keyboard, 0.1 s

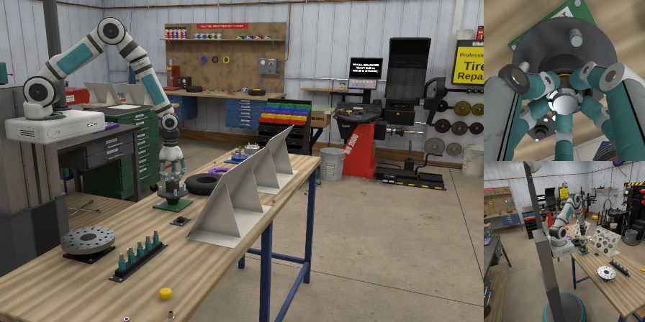R -296 547 1666, 0 100 0, 95 0 -32, 28, tips 0 -21 147, 22 -8 146, 13 20 146, -13 17 146, -20 -6 146. Base. Camera 670, 0 27 96, 100 -1 0

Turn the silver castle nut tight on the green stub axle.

> e2 x16 thumb 0 9 -9 index -12 3 -14 middle -7 -10 -14 ring 7 -10 -14 little 12 4 -14
